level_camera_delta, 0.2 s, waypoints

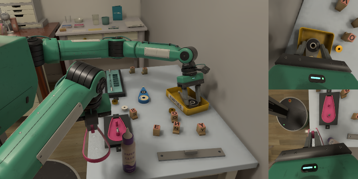R -140 418 495, -11 94 32, 96 1 30, 10. L 254 527 787, 13 94 -33, -92 0 -38, 53. Base. Camera 560, -1 51 86, 100 2 0

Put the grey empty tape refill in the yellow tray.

R500500500500500500498 L500504500500501500495 B500500500
